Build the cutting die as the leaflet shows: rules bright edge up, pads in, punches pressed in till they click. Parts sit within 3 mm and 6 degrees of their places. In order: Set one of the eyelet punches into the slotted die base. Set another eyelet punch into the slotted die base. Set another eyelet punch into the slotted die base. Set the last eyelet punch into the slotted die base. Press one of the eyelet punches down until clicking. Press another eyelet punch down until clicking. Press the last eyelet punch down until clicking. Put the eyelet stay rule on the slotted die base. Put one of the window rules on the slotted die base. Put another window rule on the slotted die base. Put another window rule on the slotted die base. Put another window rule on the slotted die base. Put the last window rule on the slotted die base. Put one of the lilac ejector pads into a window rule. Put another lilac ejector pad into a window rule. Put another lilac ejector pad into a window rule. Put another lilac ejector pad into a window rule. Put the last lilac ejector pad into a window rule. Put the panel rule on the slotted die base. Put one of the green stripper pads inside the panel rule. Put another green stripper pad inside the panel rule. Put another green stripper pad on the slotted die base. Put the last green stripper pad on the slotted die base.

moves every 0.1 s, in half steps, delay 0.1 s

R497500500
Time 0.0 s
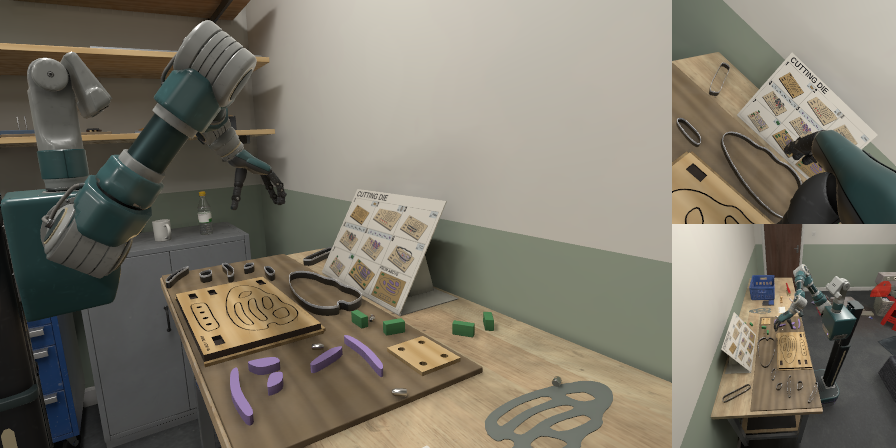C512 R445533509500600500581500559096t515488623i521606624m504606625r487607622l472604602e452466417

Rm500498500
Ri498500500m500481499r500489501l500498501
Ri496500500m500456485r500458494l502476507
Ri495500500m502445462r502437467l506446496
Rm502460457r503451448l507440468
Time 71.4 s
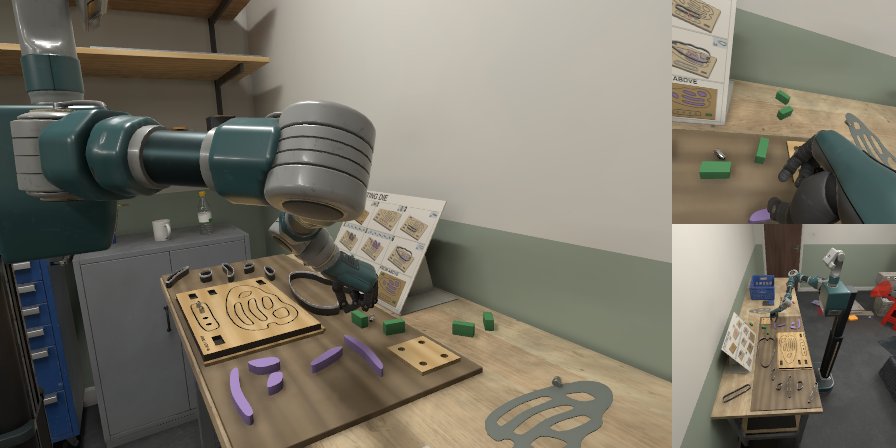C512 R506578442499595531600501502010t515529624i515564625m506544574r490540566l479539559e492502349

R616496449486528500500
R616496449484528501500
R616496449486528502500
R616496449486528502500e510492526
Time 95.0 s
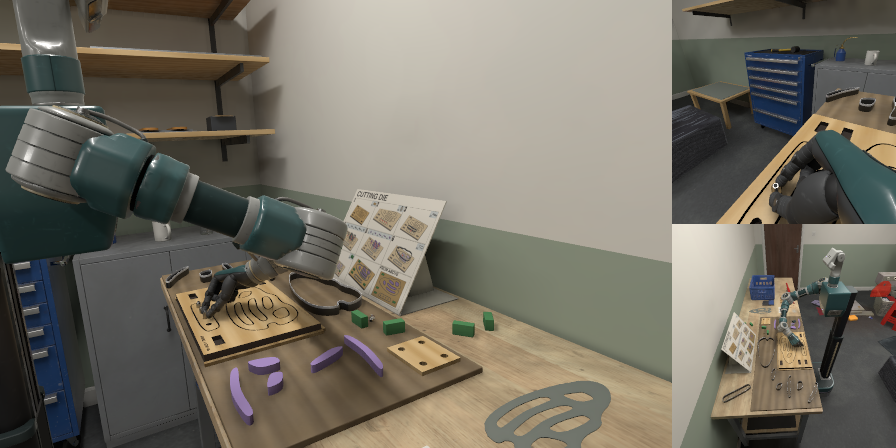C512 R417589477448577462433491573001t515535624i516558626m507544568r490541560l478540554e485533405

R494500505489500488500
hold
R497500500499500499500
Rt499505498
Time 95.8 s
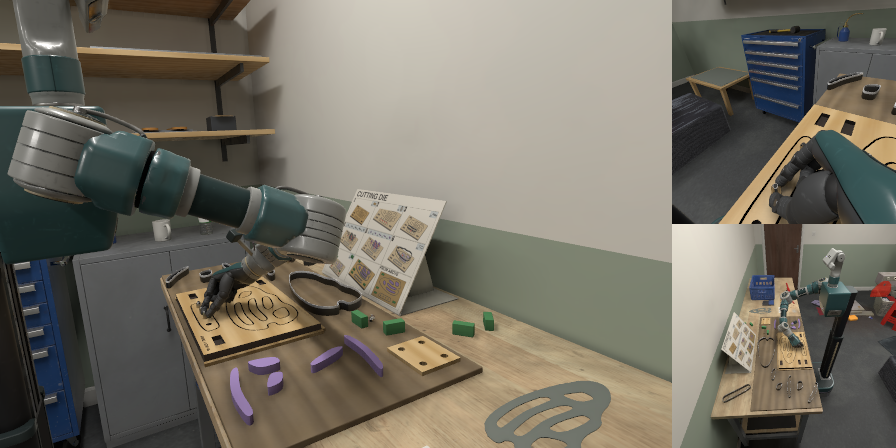C512 R417589477453577458432499573002t515534625i516558627m507544568r490541560l478540554e485531408

Rt501498500i500502500
Rt500498500i500502500
Rt500496500i499505500
Rt499495500i499506499m500500502r500500502l500500502
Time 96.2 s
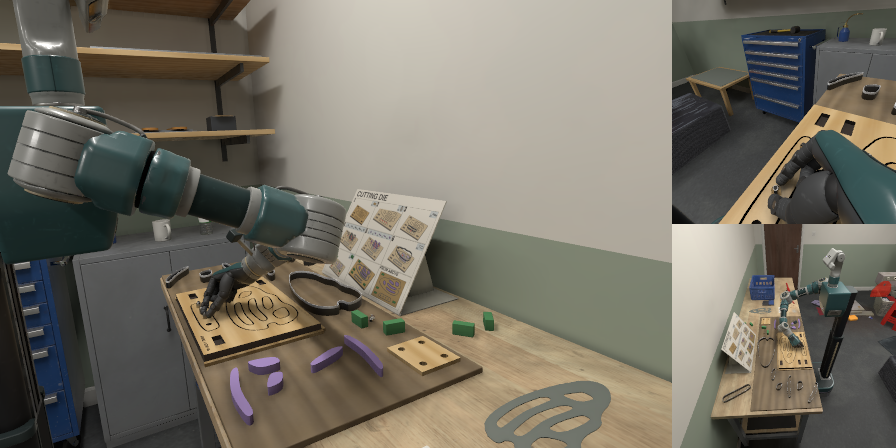C512 R417589477453577458432499573005t516532625i516560626m507544568r490541560l478540554e485531408

Rt499497500m500499504
Rr500500502
Ri500501500m500499503r500500502l500500502
Rm500500502r500500502
Rr500500502
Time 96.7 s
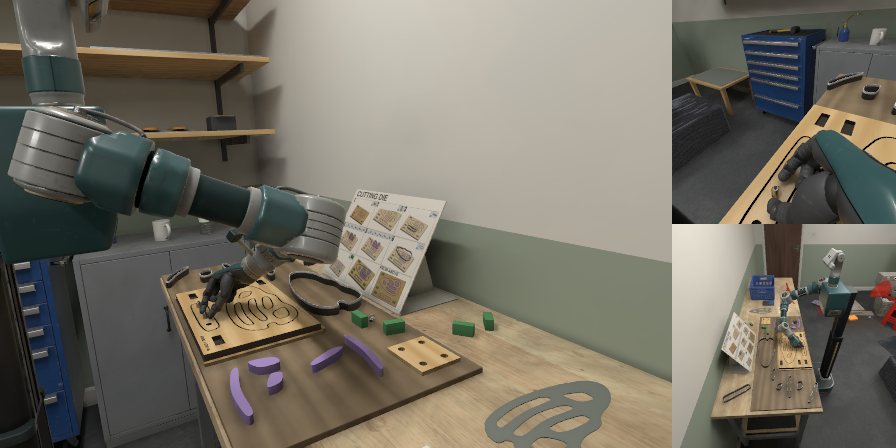C512 R417589477452577458432499573011t515529625i515565626m507543573r490541564l478540558e485531408

Rr500500502l501500501
hold
Rr500499501
Rr500499501l500499501
R497496500
R500476500
R506452500501498499500
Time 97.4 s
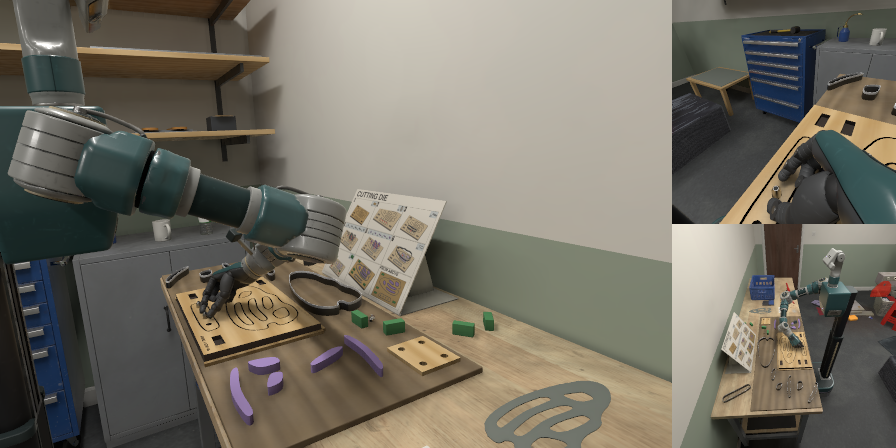C512 R417587477452577458432499573011t515529625i515565626m507543574r490540566l478539559e486530408

R537444498506494495500e520458489
R572452495510488488500e523454484
R601470493515486483500e521462475
R612486491518484484500e516472474
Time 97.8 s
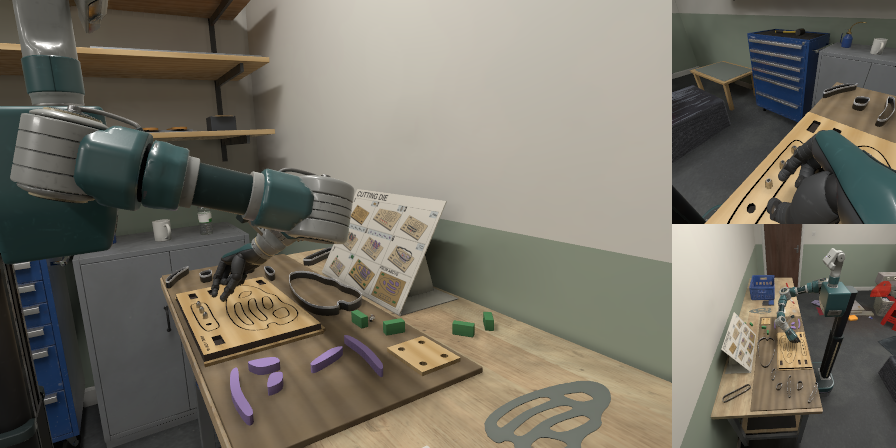C512 R431578476462584461427499568011t515529625i515565626m507543574r490540566l478539559e490521404

R616494490518482484500e513478476
R618498491518480484500e510480482
R616498492518482484500
R615498491519482485500
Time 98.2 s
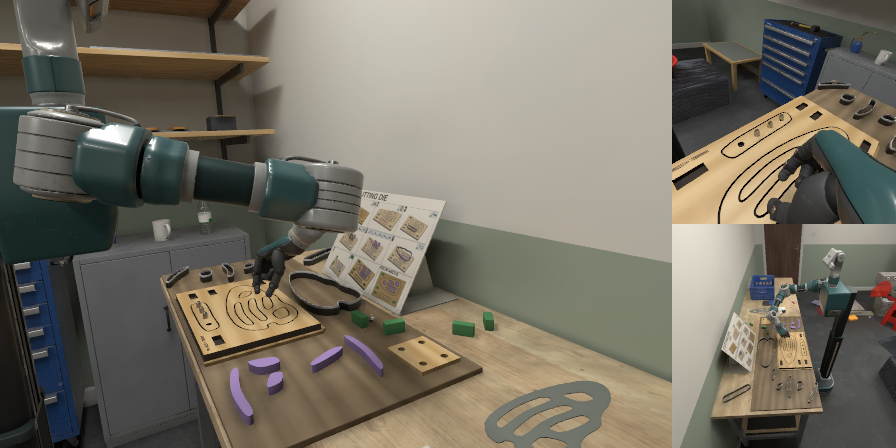C512 R458578475476592469419499558011t515529625i515565626m507543574r490540566l478539559e493517399

R616498490522482485500
R616498490522482485500e504488493
R616498490520482487500e503484500
R616498490520480487500
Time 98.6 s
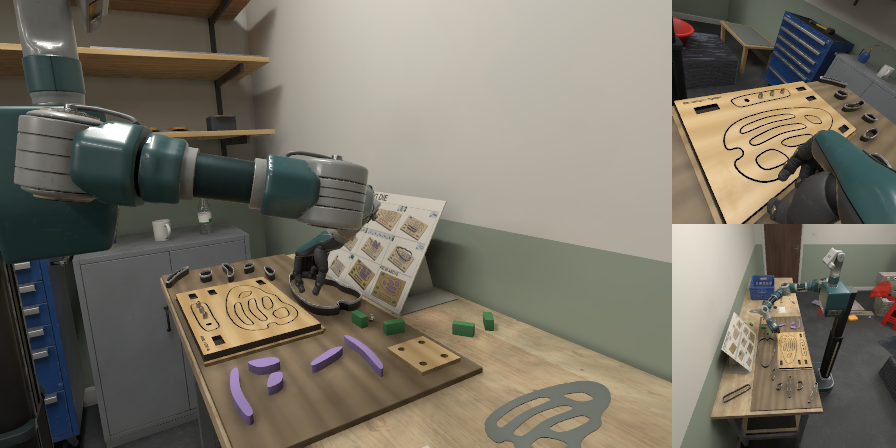C512 R484578473489598482412499547011t515529625i515565626m507543574r490540566l478539559e494515396

R616500490522480488500
R614504490522482488500
R594528492517486489500
R567552495513490493500
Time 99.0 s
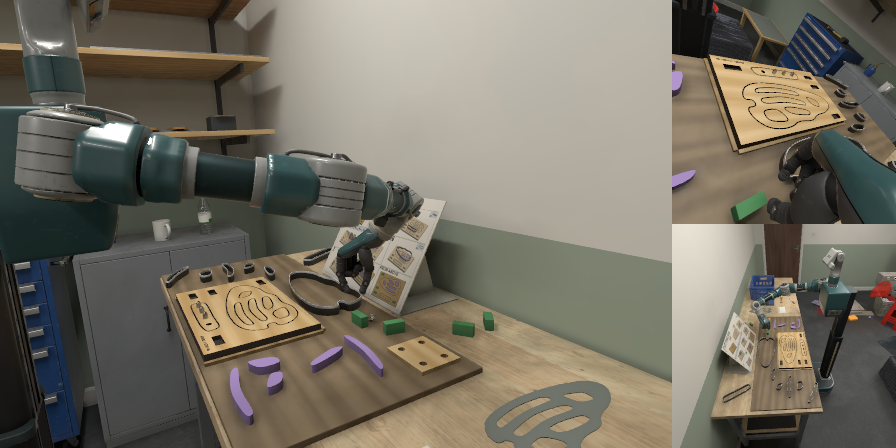C512 R508580472498600497407499536011t515529625i515565626m507543574r490540566l478539559e493516400

R534562495507494496500
R510554499
R497534500500498497500
hold
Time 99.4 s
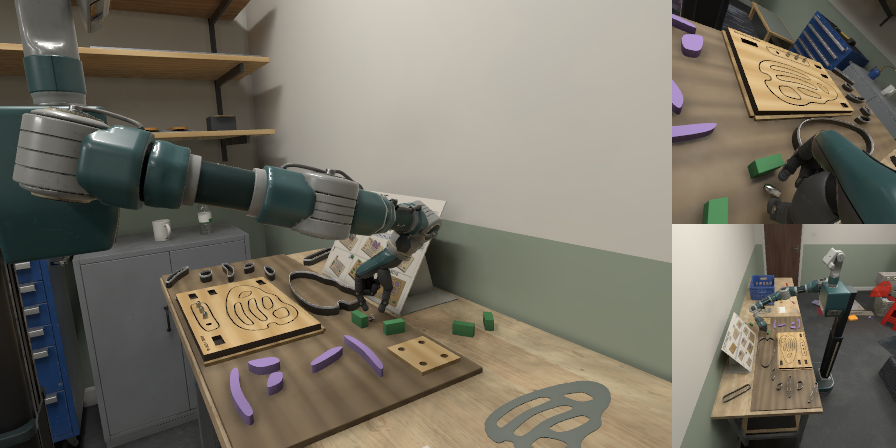C512 R514591472499600500406499533011t515529625i515565626m507543574r490540566l478539559e490521406

hold
R496498501
hold
R496498504501492499500
R494498505501484499500
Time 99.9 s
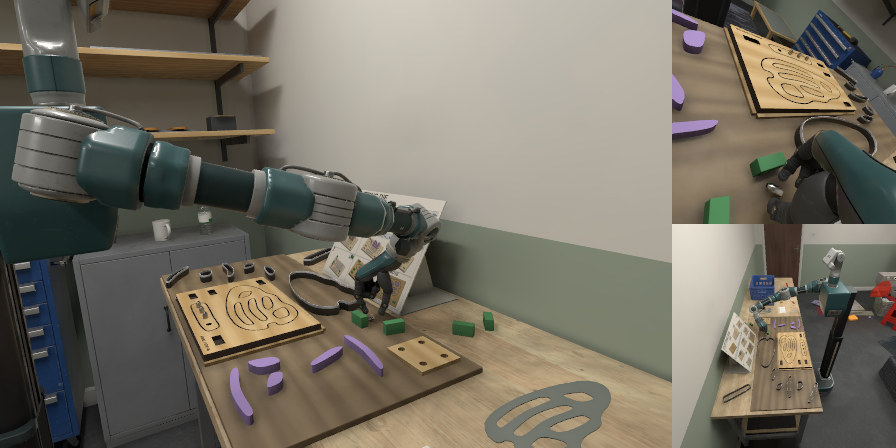C512 R514591472500600500405500532011t515529625i515565626m507543574r490540566l478539559e490521406

R493500507500480500500
R494504505500482500500
R494502503500490500500
R496500498500496500500
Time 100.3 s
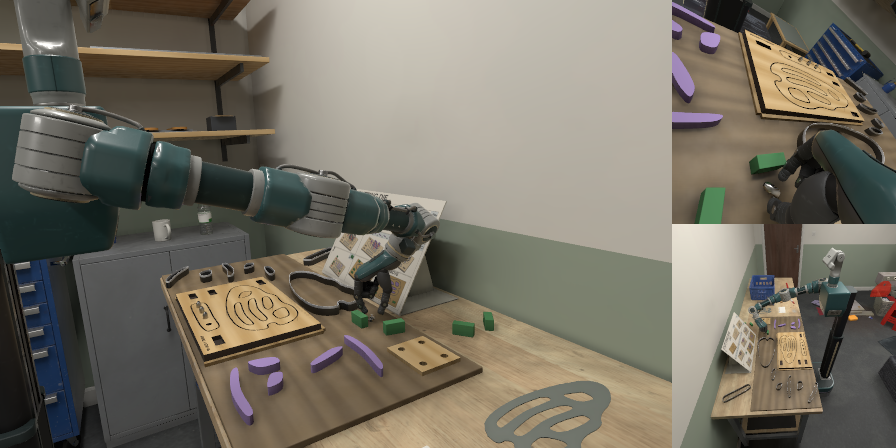C512 R513592473500600501402500519011t515529625i515565626m507543574r490540566l478539559e486522414

hold
hold
hold
hold
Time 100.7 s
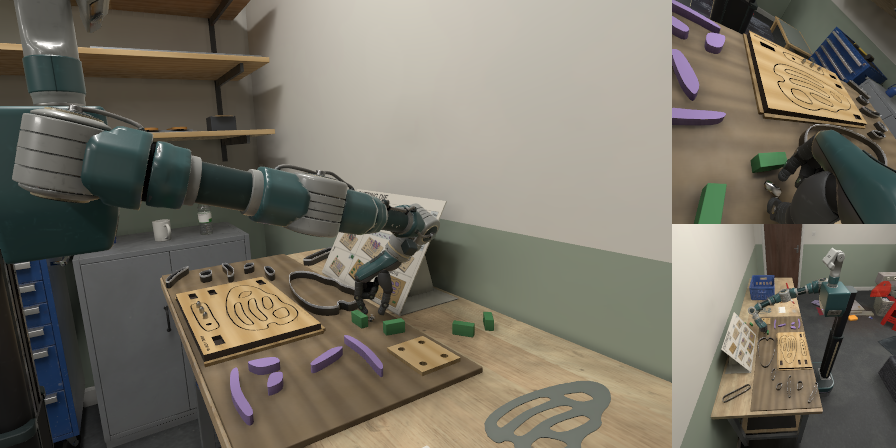C512 R513592473500600501402500519011t515529625i515565626m507543574r490540566l478539559e486522415

R493498498
R490496498
hold
hold
hold
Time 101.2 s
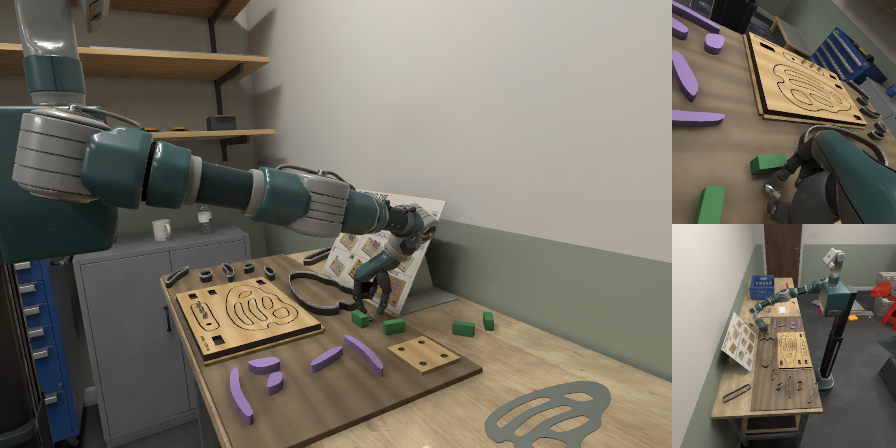C512 R513592473500600501402500519011t515529625i515565626m507543574r490540566l478539559e487522413

R496500501
R497504500
R496506498
R496508498
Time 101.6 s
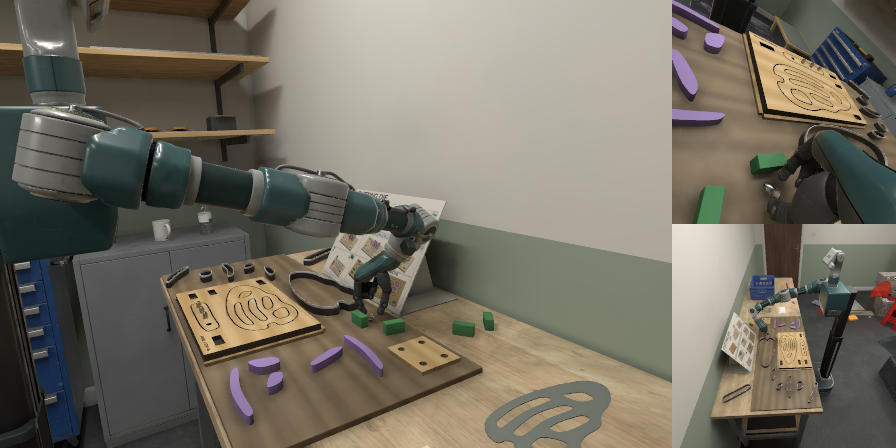C512 R513593473500600501402500519011t515529625i515565626m507543574r490540566l478539559e486522414

R496510498
R494498500
hold
hold
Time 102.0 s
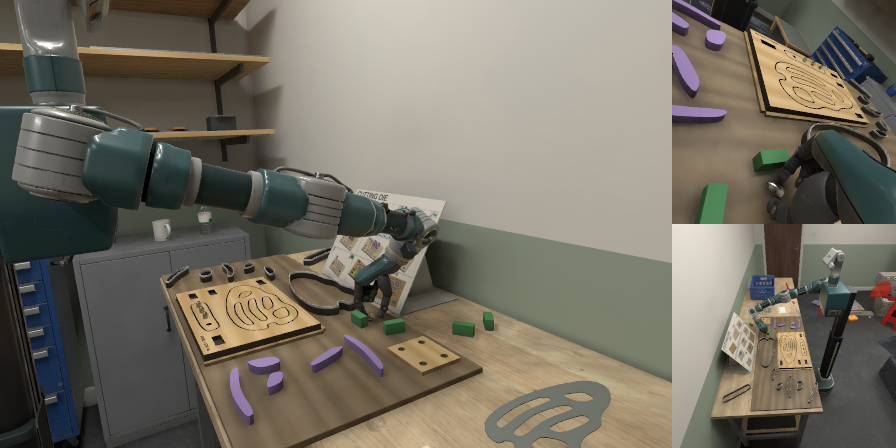C512 R513593473500600501402500519011t515529625i515565626m507543574r490540566l478539559e486522415

hold
R496498498
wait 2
R496494498
R494488497
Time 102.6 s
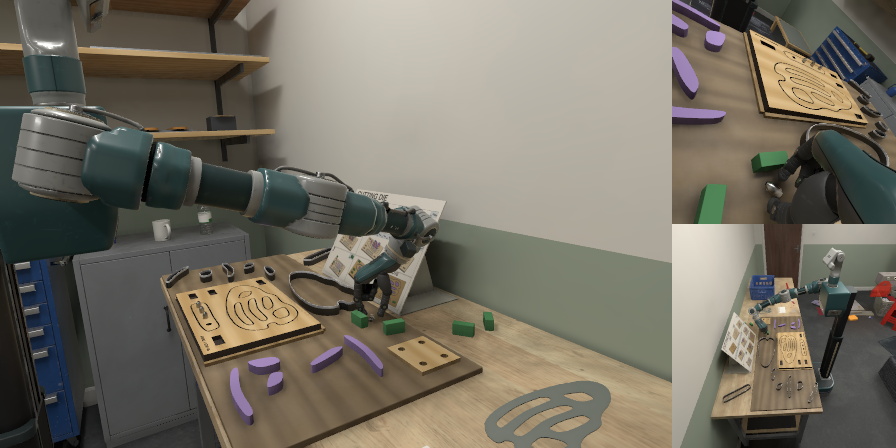C512 R513593473500600501402500519011t515529625i515565626m507543574r490540566l478539559e486522414

R494484497501500499500
R496484498
R494488500
hold
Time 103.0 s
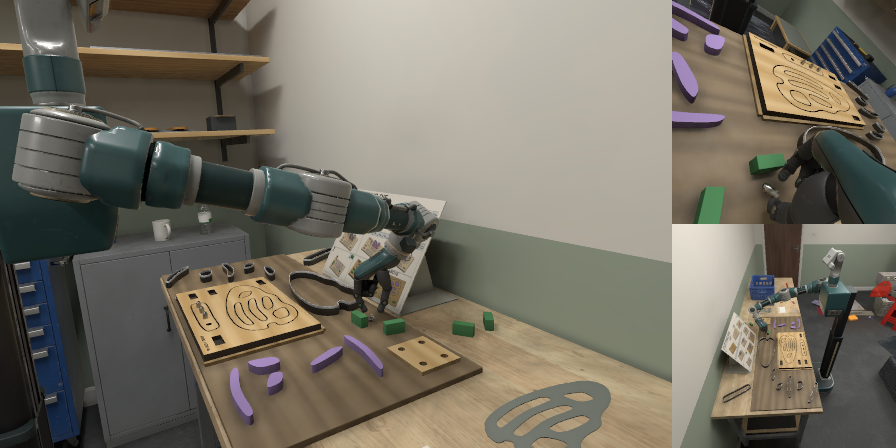C512 R513590473500600502402500519011t515529625i515565626m507543574r490540566l478539559e488521411

hold
hold
R494502500
R494508500500502500500
R494510500
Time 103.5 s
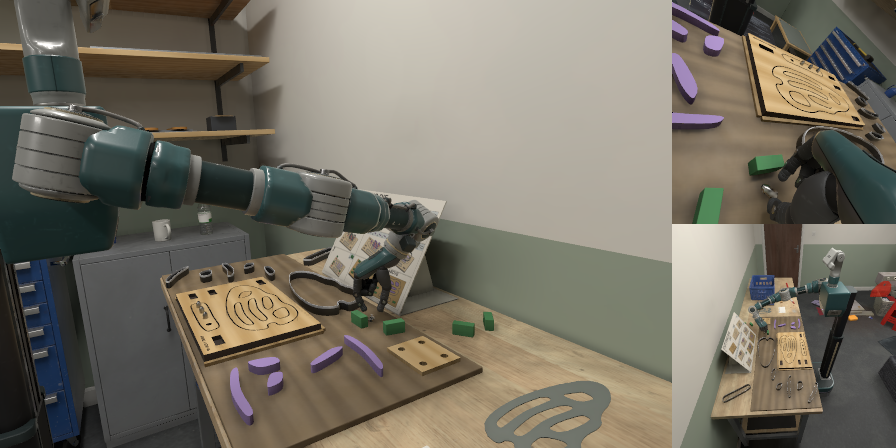C512 R513590473500600502402500519011t515529625i515565626m507543574r490540566l478539559e488521411

R496510498500502500500
R496510498
R494510500
R496508501
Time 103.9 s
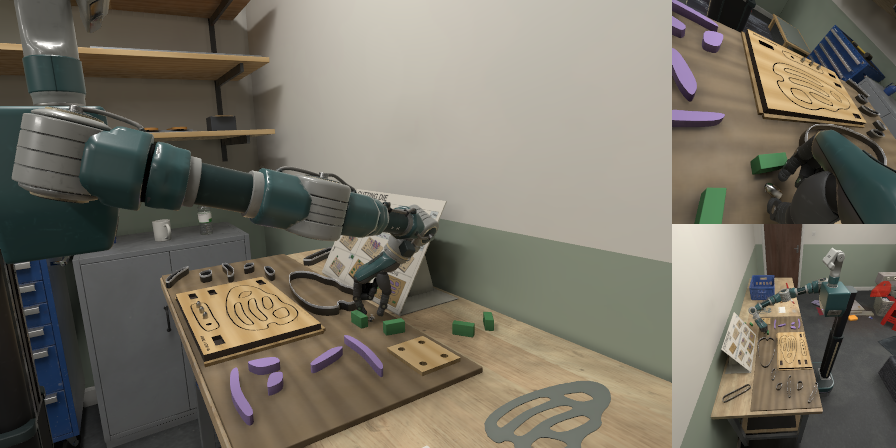C512 R513593473500600502402500520011t515529625i515565625m507543574r490540566l478539559e487523412

R496496498
hold
R496494498
hold
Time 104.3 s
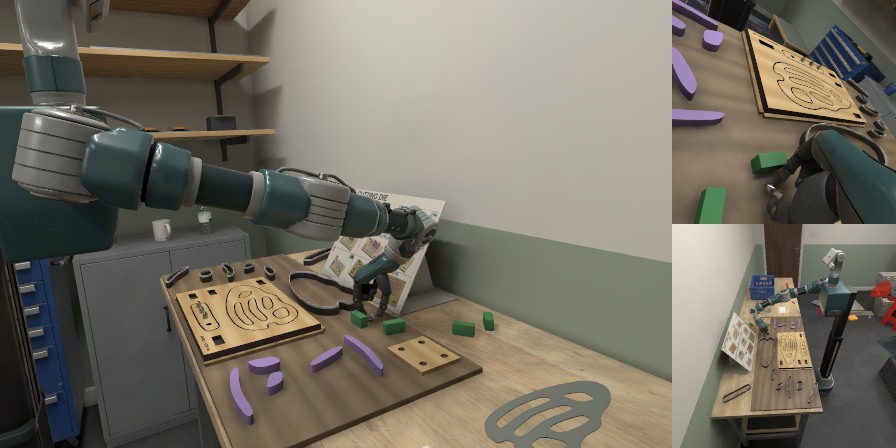C512 R513593473500600502402500520011t515529625i515565626m507543574r490540566l478539559e487523412

hold
hold
R496500501
R496504501
R494508500
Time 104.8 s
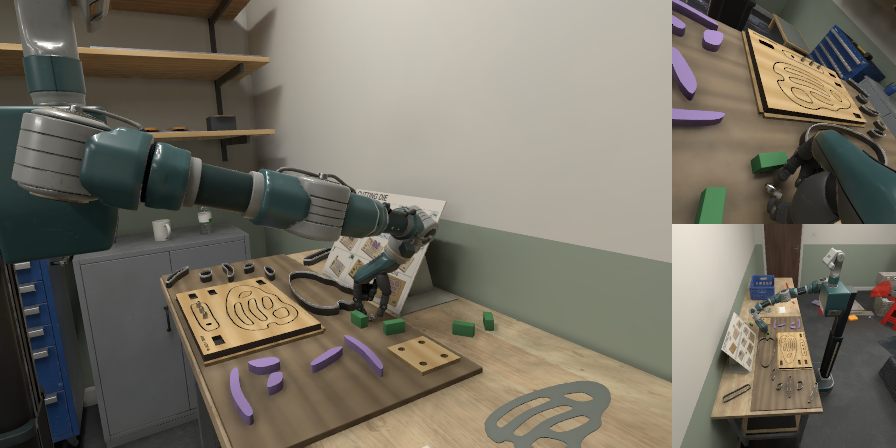C512 R513593473500600502402500520011t515529625i515565626m507543574r490540566l478539559e487523413

R494510500
R496510498
R496506498
R496504498
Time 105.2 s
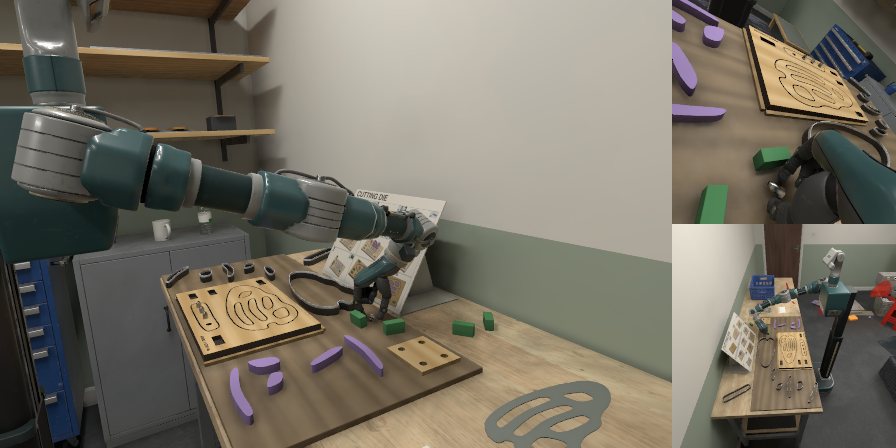C512 R513595473500600502402500520011t515529625i515565625m507543574r490540566l478539559e486524414

R496498498
hold
hold
Ri500499500
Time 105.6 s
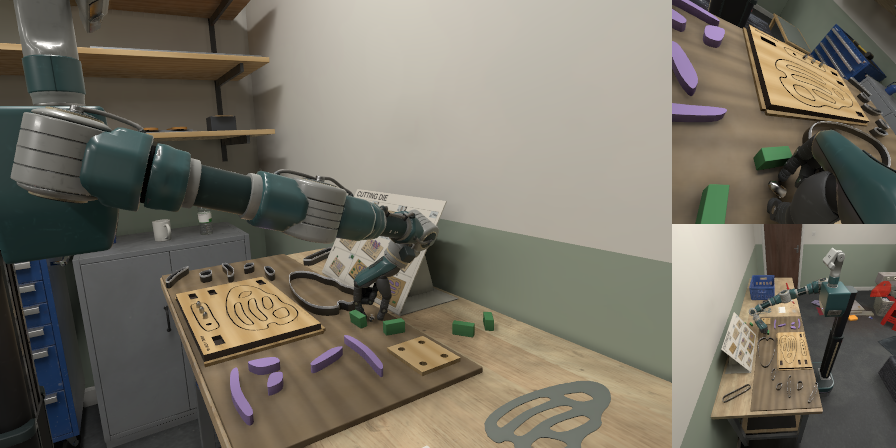C512 R513595473500600502402500520011t515529625i515565626m507543574r490540566l478539559e486524414

hold
hold
Rt500505500i500495500
Ri500494500
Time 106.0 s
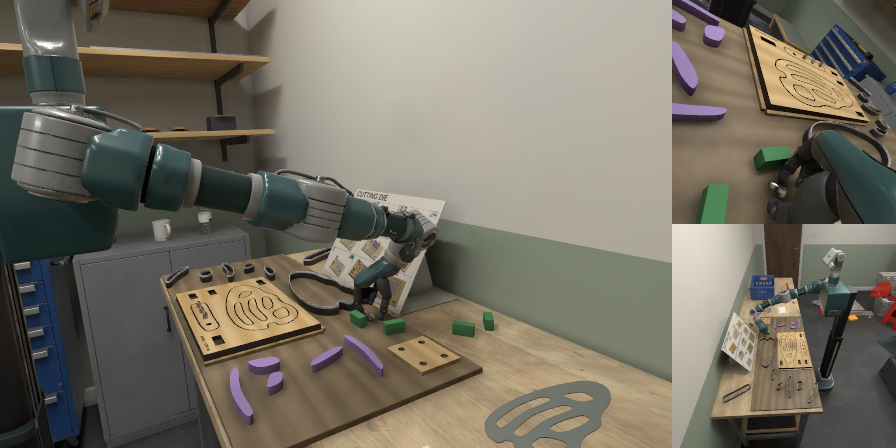C512 R513595473500600502402500520010t515529625i515565626m507543574r490540566l478539559e486524414

Rt500505500i500493500
Rt500505500i501493500
Rt500505500i501492500
Rt500505500i501491499
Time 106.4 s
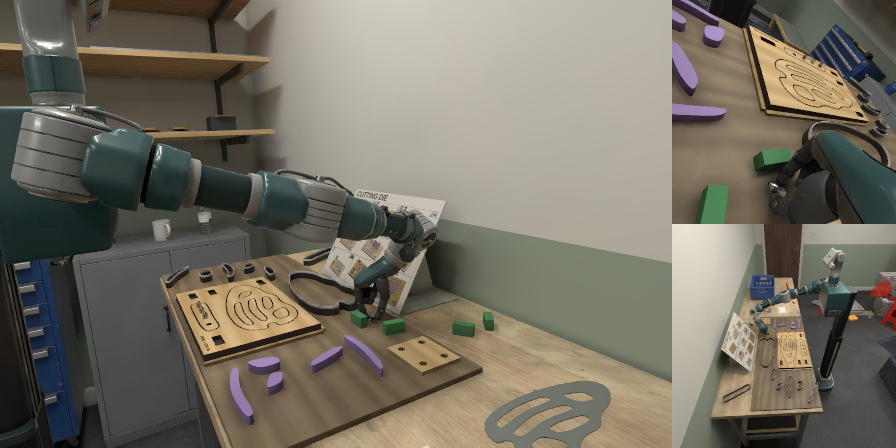C512 R513595473500600502402500520001t515535625i515559627m507543574r490540566l478539559e486524414

Rt500504498i501492497
Rt501508497i502489496m500500498r500500498l501500498
Rt501513495i502487494m500500497r500500497
Rt502514495i502488495m500500497l501500497
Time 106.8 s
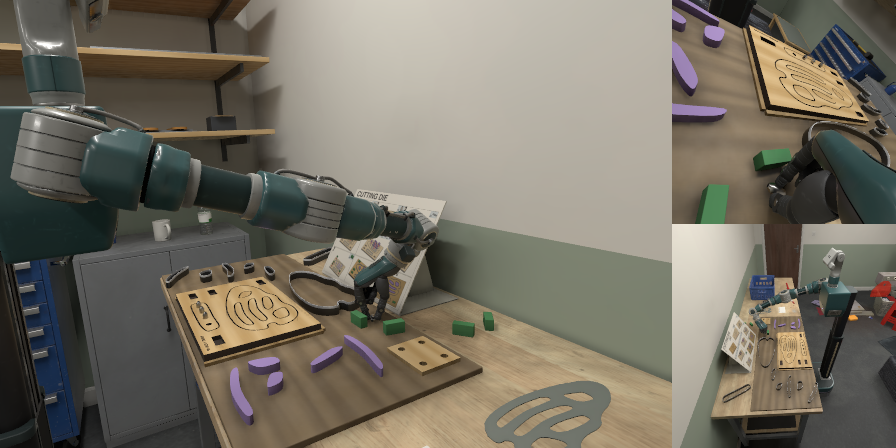C512 R513595473500600502402500520000t515535625i516556626m507543573r490540565l479539559e486524414

Rt502513496m500500497r500500497
Rt502512496m500500497r500500497l500500498
Rm500500497r500500497l500500498
hold
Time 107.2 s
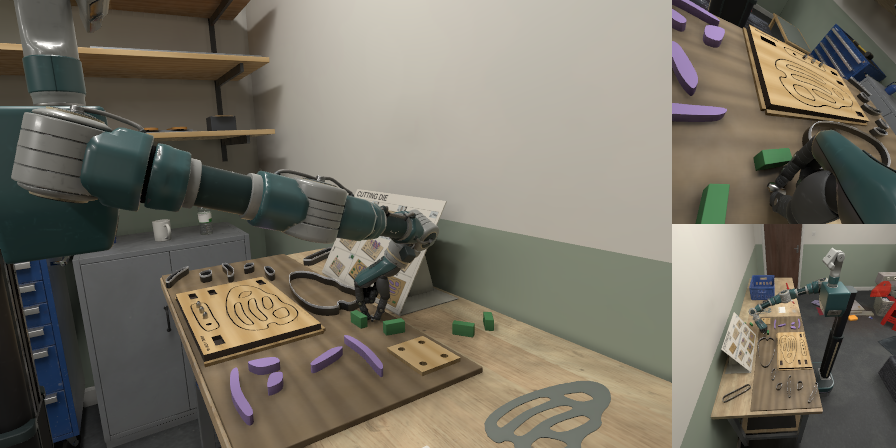C512 R513595473500600502402500520000t515536624i516557626m507544568r490540561l479539555e486524414

Rm500500497r500500497l500501498
hold
Rm500500497r500501498l500501498
hold
hold
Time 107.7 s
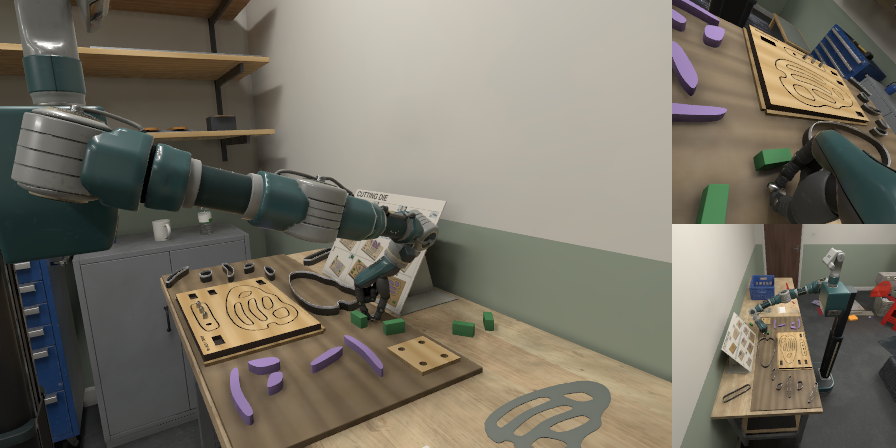C512 R513595473500600502402500520000t515536624i516557626m507544564r491540558l479540552e486524414

R494468500t502511496i502489496m500501498r499501499l500501499
R491436503499502501500t502510497i502490497
R469418510500506500500t502509497i502491497r499501499l500501499
R436424522500512500500t501508498i501492498r500502499
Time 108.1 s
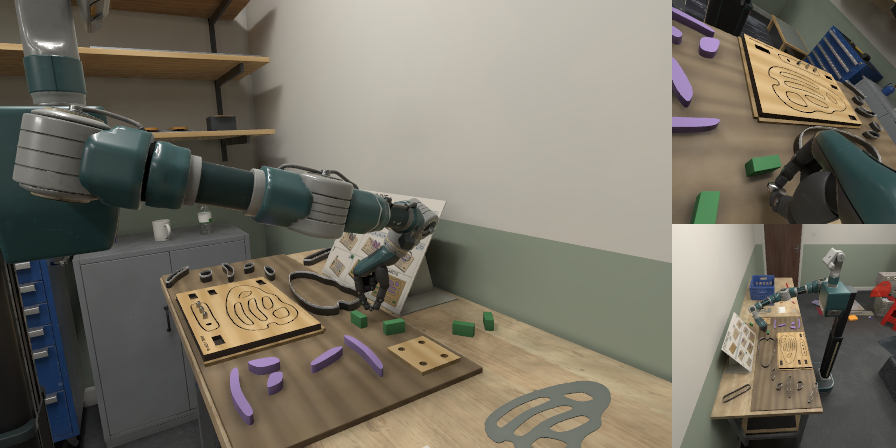C512 R511585474500600501402500522000t515536624i517557626m507545563r490541557l478542551e490520407

R403450534500518500500m500500501e520488448
R383478544500524500500t501507498r500501500l500500501e510500464
R373496548500526500500i501492497m500500502r500500501e504510477
R371500547500526500500i501493497e499512490
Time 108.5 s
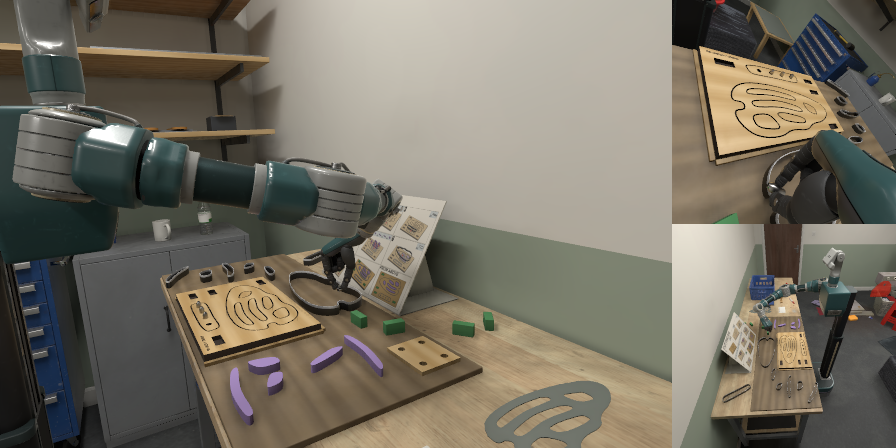C512 R488578482501600501407500537000t515535624i516557626m507545564r490543557l478542552e493519398

R371502547500526500500l501499501e497508506
R373502548500526500500
R371502550500526500500i501493498r500500501
R370500548501526501500t502507498m500500501
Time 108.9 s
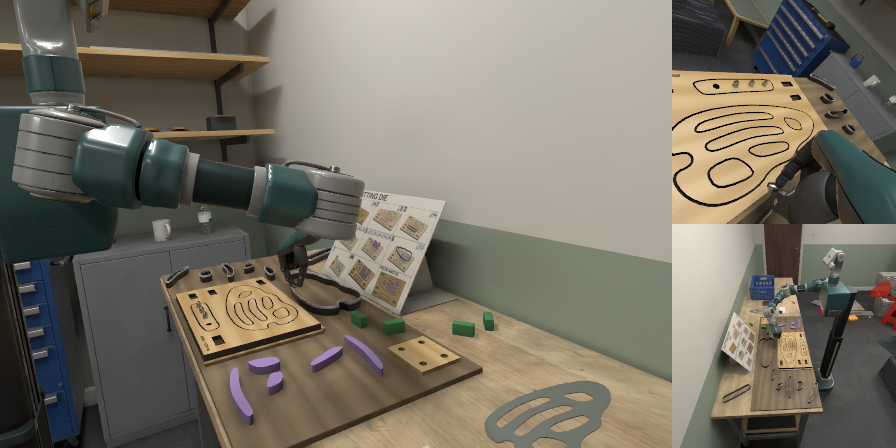C512 R461578491501600500416501554001t515535624i516557626m507545565r490543557l478541552e492520401

R371500547501526501500e487496545
R374500547501526499500
R374500547501526499500
R374502547501526501500
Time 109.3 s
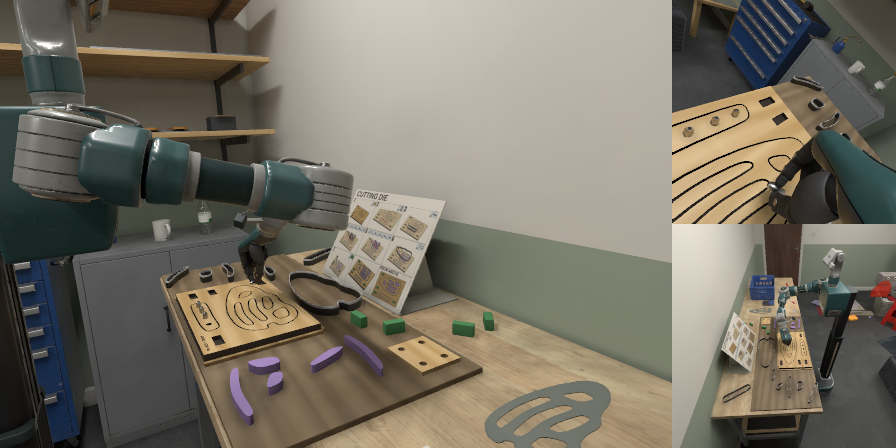C512 R438578500501600500426501567001t516535624i516557626m507545565r490543558l479541553e489519409

R381512543500524500500
R397524536500522500500e454528562
R434538523e461554531
R470544509500506500500e473564503
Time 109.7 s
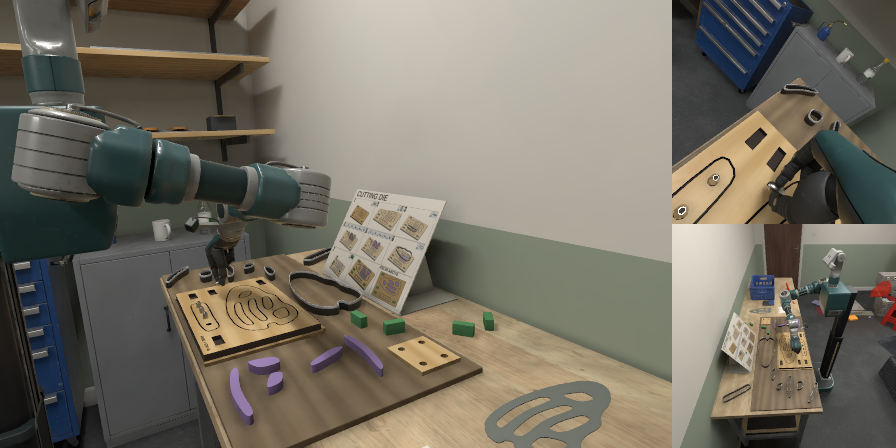C512 R413583508500600499437501578001t516535624i516557626m507545565r490543558l479541553e479524425

R492530500
R499510499503502500500
R499500499
hold
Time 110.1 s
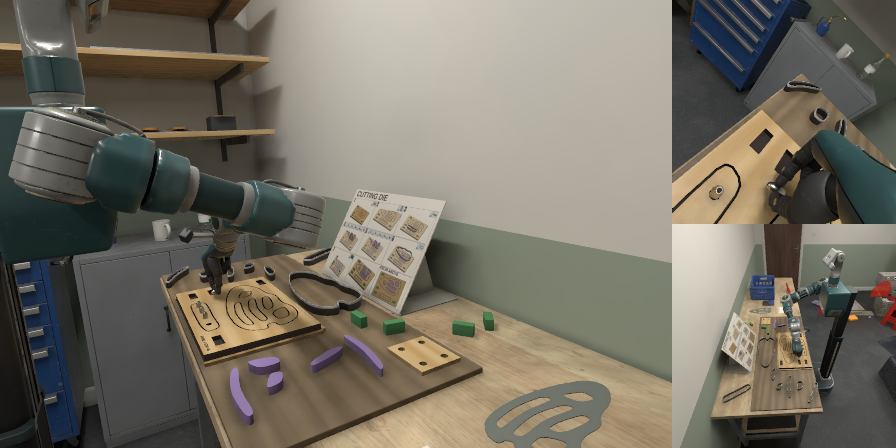C512 R413587509500600500439500579001t516535624i516557626m507545565r490543558l479541553e477529425

hold
R499504499501500501500e497512494
R499508499e495524489
R499510499503500500500e493526487
